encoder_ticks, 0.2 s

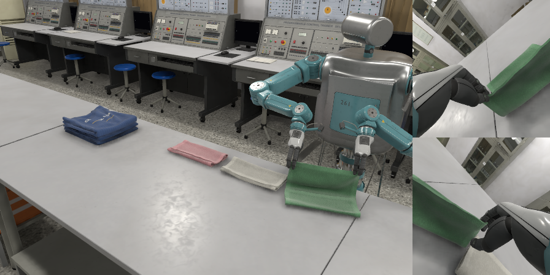R joints 74 36 -83 111 23 -70 72, 553 -95 903, 21 4 -98, 96 18 21, 30, tips 15 24 124, 21 69 125, 4 69 125. L joints 46 21 -51 122 1 -113 67, 489 131 919, 12 5 -99, -93 -33 -13, 0, tips 15 -40 125, 22 -48 125, 5 -49 126. Torso joints 285. Base. Camera 1742 376 1598, -72 -55 -42, -61 79 0
2895,2460,1102,3311,2314,1253,2862,30,15,24,124,21,69,125,4,69,125,2576,2290,1465,3433,2061,763,2814,0,15,-40,125,22,-48,125,5,-49,126,285,0,0,2048

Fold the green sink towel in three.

2896,2453,1104,3295,2322,1262,2857,31,15,24,124,21,69,125,4,71,125,2578,2291,1479,3420,2078,772,2807,0,20,-76,105,18,-26,113,5,-35,118,285,0,0,2048
